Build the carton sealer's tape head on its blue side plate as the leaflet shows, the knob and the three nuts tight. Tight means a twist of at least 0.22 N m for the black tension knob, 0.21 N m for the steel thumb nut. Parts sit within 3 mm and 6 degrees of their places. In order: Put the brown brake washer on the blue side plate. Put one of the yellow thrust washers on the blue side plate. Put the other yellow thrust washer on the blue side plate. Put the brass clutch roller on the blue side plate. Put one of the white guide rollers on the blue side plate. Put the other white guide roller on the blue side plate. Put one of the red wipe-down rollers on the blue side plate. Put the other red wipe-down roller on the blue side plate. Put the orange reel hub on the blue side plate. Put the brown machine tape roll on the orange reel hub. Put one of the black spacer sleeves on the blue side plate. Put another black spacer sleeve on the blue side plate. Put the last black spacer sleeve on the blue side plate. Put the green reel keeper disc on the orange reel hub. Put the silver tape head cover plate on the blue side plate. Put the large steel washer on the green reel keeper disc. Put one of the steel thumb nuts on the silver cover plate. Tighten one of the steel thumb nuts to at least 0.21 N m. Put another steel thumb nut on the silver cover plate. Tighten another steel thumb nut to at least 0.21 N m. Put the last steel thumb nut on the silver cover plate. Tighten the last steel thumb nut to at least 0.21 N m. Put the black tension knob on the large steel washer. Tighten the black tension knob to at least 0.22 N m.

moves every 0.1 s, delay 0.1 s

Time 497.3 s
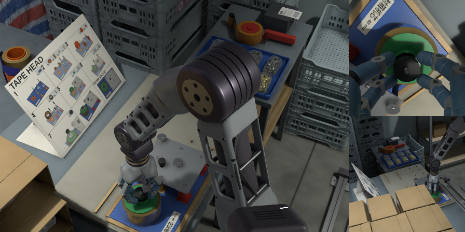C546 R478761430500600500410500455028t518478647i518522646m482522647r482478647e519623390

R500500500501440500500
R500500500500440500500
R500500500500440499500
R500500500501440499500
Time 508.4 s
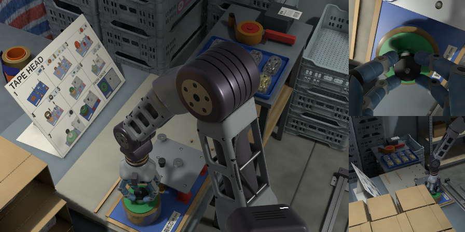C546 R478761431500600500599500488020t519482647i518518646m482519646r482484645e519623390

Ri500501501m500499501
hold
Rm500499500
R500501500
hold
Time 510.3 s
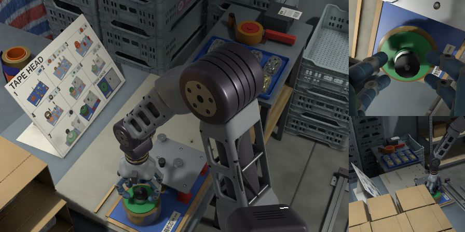C546 R478759430500600500599500488050t518467647i518533647m482533647r482467646e521623389

R500464500
R500459500
R500460500
R500467500
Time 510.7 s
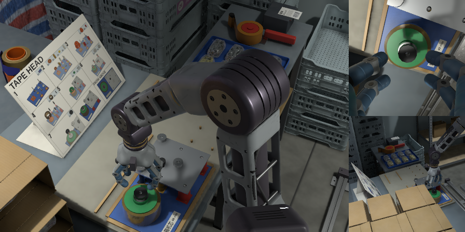C546 R478744431500600500599500488050t518467647i518533647m482533647r482467646e529620381

R500475500
R500481500
R500490500
hold
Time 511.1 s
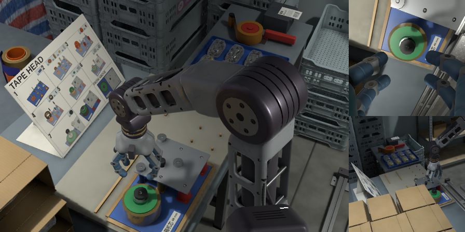C546 R478734431500600500599500488050t518467647i518533647m482533647r482467646e535619376

R500500500
hold
hold
hold
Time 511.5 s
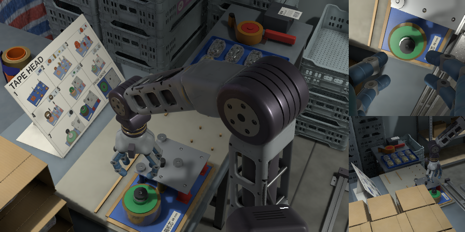C546 R478734431500600500599500488050t518467647i518533647m482533647r482467646e535619375

hold
hold
hold
hold
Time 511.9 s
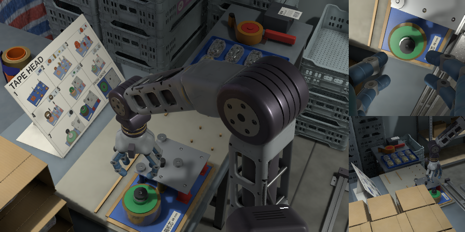C546 R478734431500600500599500488050t518467647i518533647m482533647r482467646e535619375

done
